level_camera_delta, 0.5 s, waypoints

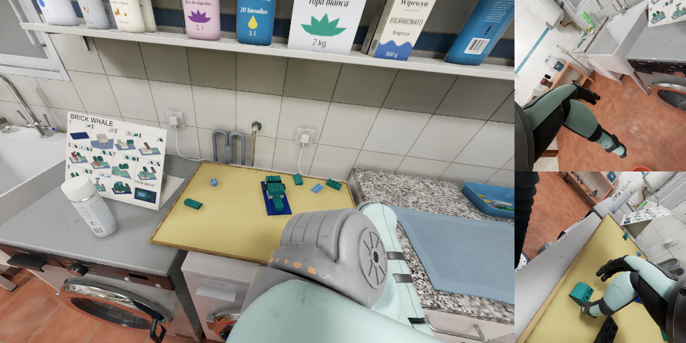R 214 527 315, 0 100 1, -95 0 32, 53, tips 13 7 104, 20 72 105, 5 72 105. L -525 337 -15, 0 100 0, 91 0 -41, 81, tips 13 10 103, 18 -89 104, 3 -90 105. Base. Head -66 36. Camera 1431, 4 61 79, 100 -7 0

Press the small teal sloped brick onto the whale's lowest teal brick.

R501504494499500500501t500500500i500500500m500500500 L500500500 B500500500 E501500
